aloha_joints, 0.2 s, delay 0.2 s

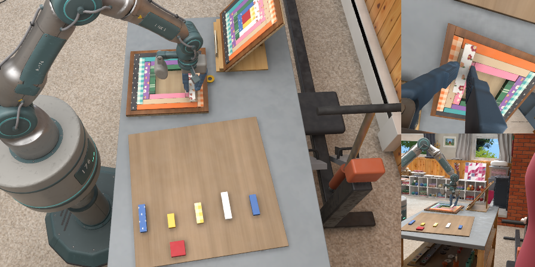R joints -35 39 102 1 42 -69, 471 315 62, -5 -2 -100, -97 -24 5, 20. Torso joints 220. Base. Camera 693 -458 1163, -12 47 -88, 98 18 -4
[-0.616, 0.674, 1.788, 0.018, 0.725, -1.208, 0.22, 0.220, 0.000, 0.000, 0.000]

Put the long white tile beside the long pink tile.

[-0.752, 0.632, 1.891, 0.049, 0.664, -1.073, 0.15, 0.220, 0.000, 0.000, 0.000]
